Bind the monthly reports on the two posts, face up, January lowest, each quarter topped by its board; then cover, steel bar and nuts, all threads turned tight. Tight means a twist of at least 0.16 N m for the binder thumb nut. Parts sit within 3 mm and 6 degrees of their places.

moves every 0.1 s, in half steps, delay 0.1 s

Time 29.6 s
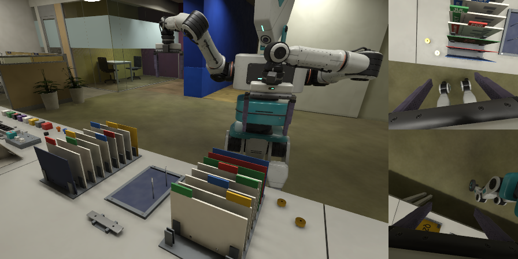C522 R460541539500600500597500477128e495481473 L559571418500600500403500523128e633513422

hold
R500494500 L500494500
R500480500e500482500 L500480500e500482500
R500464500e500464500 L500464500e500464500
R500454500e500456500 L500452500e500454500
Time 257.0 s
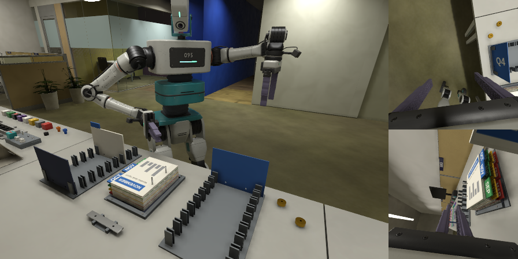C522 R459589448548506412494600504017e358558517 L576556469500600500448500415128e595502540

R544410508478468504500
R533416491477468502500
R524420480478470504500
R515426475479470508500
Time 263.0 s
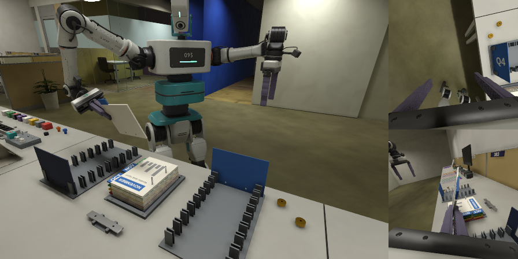C522 R412569448581532451442538428004e378478465 L576556469500600500448500415128e595502540

R592494441518518472500e499504498
R593498445515518471500e483520501
R593500449514518469500e469536504
R593502454512520470500e454556506
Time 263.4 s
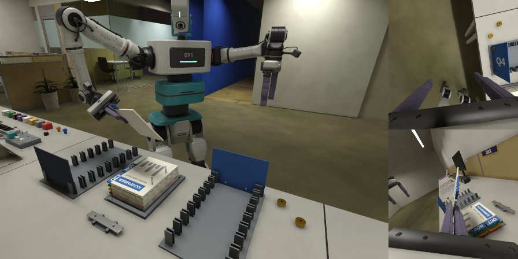C522 R433568435580521444443559443004e378478465 L576556469500600500448500415128e595502540

R595502457510520471500e443580511
R595498468510520469500e435602518
R589492478510520469500
R572486492510520471500
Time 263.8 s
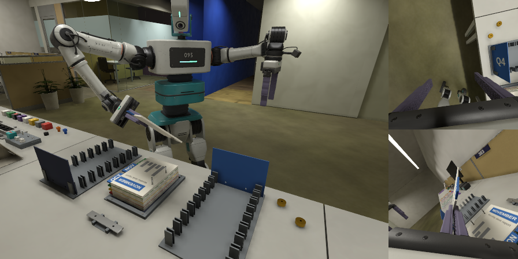C522 R454568427574509433451576457004e367494467 L576557469500600500448500415128e595502540

R554484506509520472500
R537490518507522472500e464676592
R524500526507524472500e492668595
R514516533505526473500e513654593
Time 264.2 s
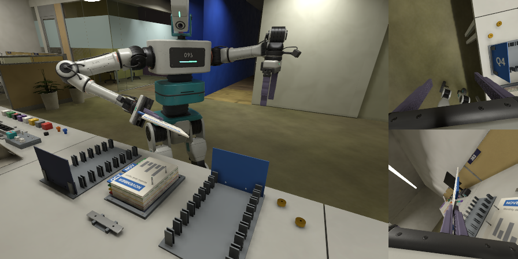C522 R463566428564501423461587468004e354529482 L576556469500600500448500415128e595502540

R499532536507528477500
R488546535508530479500
R477556531507530481500
R473566517507530483500
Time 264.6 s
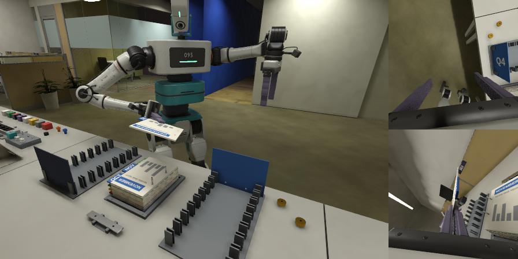C522 R464572436546495411472594480004e360558502 L576556469500600500448500415128e595502540

R474574501509530482500
R482576484511530481500
R491576471511528481500
R494570465513526481500
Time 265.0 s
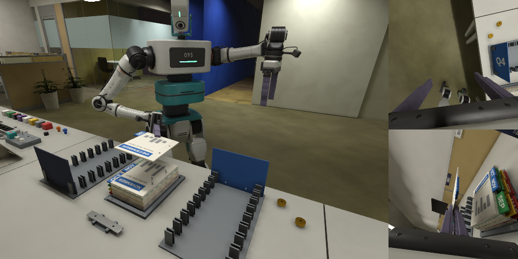C522 R458589436520497402484599494004e371572516 L576556469500600500448500415128e595502540

R494562465513522481500
R499540479509512487500
R499514494
hold
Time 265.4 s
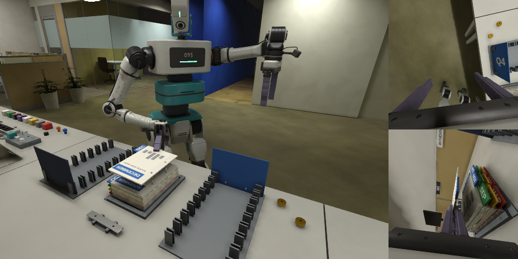C522 R458600430507503400495600503004e383581518 L576556469500600500448500415128e595502540

R500498500
R500498500498500501500
hold
hold
R504506498
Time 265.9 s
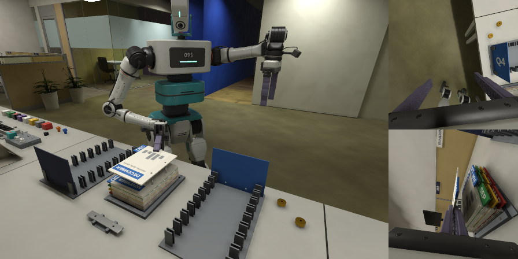C522 R457600430507503400495600503004e383581518 L576556469500600500448500415128e595502540

R505512497498502501500
R504514498
R501512502
R500510500
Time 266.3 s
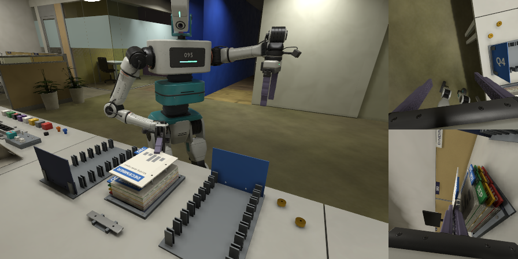C522 R458603430506502400495600502004e384582518 L576556469500600500448500415128e595502540

R500510500
R500508500
R500506500
R500504500
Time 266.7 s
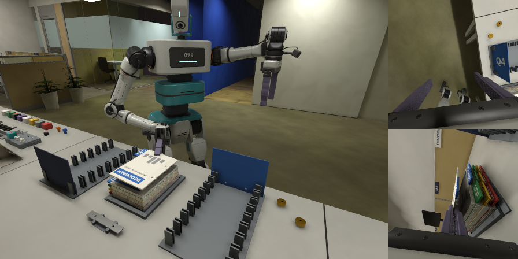C522 R458605430506502400495600502004e385582518 L576556469500600500448500415128e595502540

hold
hold
hold
R500502500503500496500
R502504499508500494500
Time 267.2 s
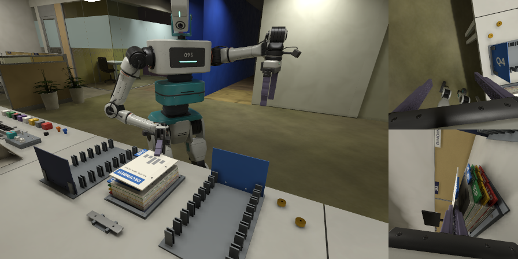C522 R458605430506503400495600502004e385582518 L576556469500600500448500415128e595502540

R502504499508500494500
R502504499508500494512
hold
hold
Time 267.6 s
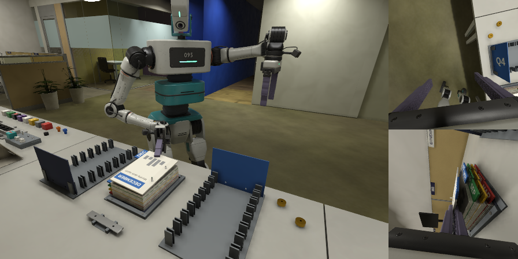C522 R458606430506509401500600509004e385582519 L576556469500600500448500415128e595502540

hold
R498500505500498500500
R494498525502484499500
R491496546501470497500e422448486
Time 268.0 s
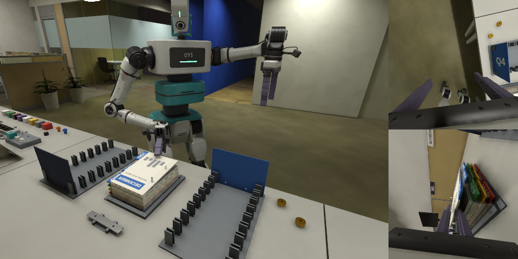C522 R458606431508509401500600509016e384582519 L576557469500600500448500415128e595502540

R490496558500464496500e412434478
R491490555498464496500
R495464536499472498500
R501436515498478501511
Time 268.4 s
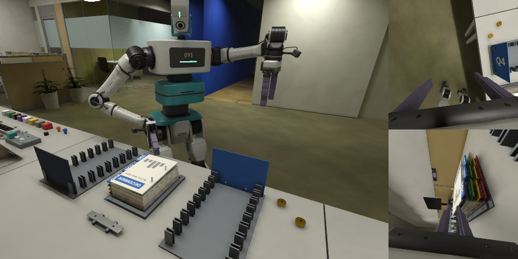C522 R456604442534509406500600510016e367569515 L576556469500600500448500415128e595502540

R516428515494480512500
R534434521489480523500
R544448517484482527500
R547460506482482528500
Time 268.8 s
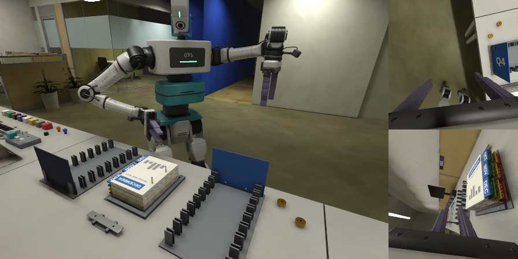C522 R461589446547509412488599504027e359558509 L576556469500600500448500415128e595502540

R548468495484480527500
R549474488484478527500
R550478479484478527500
R549480472486478527500
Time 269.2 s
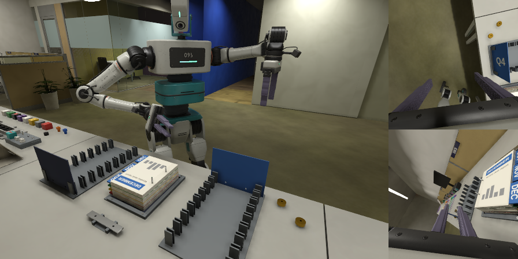C522 R472583445558510419468594489027e360558504 L576556469500600500448500415128e595502540

R549482468486478527500
R550484465487478528500
R549490463487478528500
R546494467486478527500
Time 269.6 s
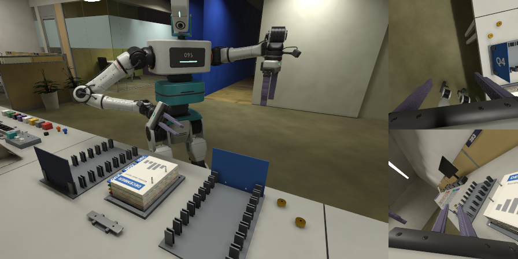C522 R483579437568515428452583472027e362557492 L576556469500600500448500415128e595502540

R543498469484478527500
R542502471484478527500
R539504475484478527500
R534504479485478529500
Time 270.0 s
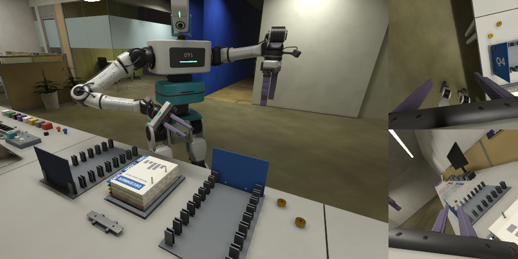C522 R492579430575521437443568455027e367554480 L576556469500600500448500415128e595502540

R531504485485480529500
R531506490484480527500
R527508492484480527500
R525510492484480527500
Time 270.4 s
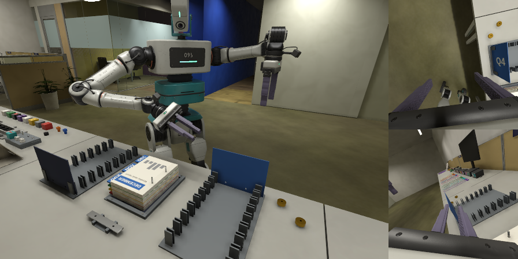C522 R499580427578531446438549438027e371549470 L576556469500600500448500415128e595502540

R524512495485480529500
R523516498484478527500
R522520496484478527500
R522526494482480528500
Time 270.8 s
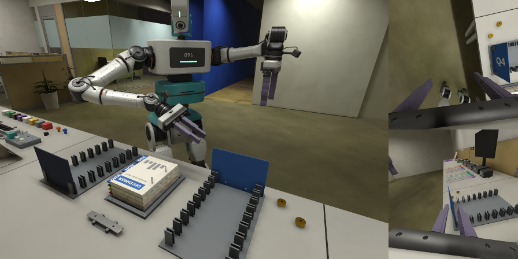C522 R504583426579541454441528424027e376544462 L576556469500600500448500415128e595502540

R523532491482482526500
R523538489483482524500
R526546485486484522500
R528550484488488517500
